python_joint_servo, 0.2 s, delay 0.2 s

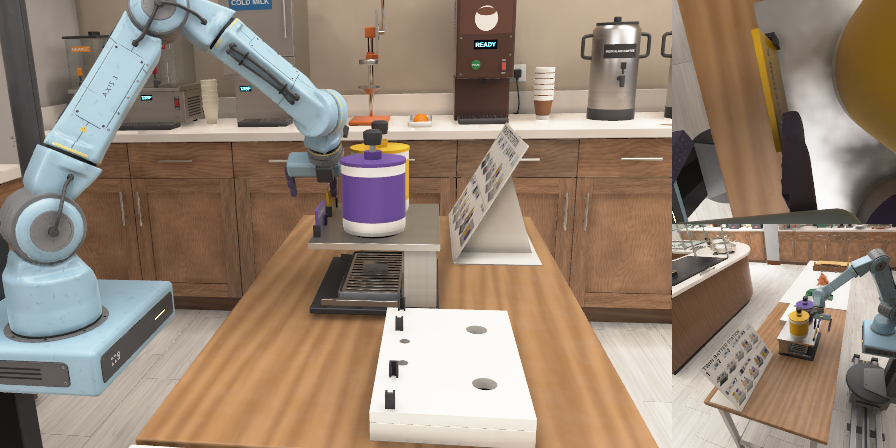R joints -46 30 -24 105 41 57 62, 492 326 194, 0 50 -86, 100 0 0, 72. Torso joints 477. Base. Camera 693 -954 477, -14 95 -26, 99 14 -3
arm.servo_j([-0.796, 0.516, -0.425, 1.825, 0.712, 0.999, 1.074])
arm.gripper.move(0.072)
torso.move(0.477)
base.move(0.000, 0.000, 0.000)

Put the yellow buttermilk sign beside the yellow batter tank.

arm.servo_j([-0.794, 0.365, -0.457, 1.937, 0.622, 1.028, 1.079])
